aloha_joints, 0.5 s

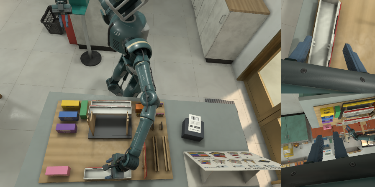R joints 134 72 -115 118 -40 57 140, 395 -167 324, 17 77 -62, -98 22 0, 22. L joints 99 81 -123 38 -37 67 -78, 407 716 82, 49 -19 -85, -37 -93 0, 68. Torso joints 428. Base. Camera 398 904 1086, -28 -47 -84, -91 40 9
[1.727, 1.422, -2.147, 0.669, -0.653, 1.161, -1.365, 0.62, 2.339, 1.263, -1.999, 2.056, -0.691, 0.995, 2.442, 0.20, 0.428, 0.000, 0.000, 0.000]

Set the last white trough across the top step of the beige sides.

[1.611, 1.367, -2.144, 0.558, -0.524, 1.172, -1.440, 0.62, 2.339, 1.262, -1.999, 2.055, -0.691, 0.995, 2.442, 0.20, 0.428, 0.000, 0.000, 0.000]
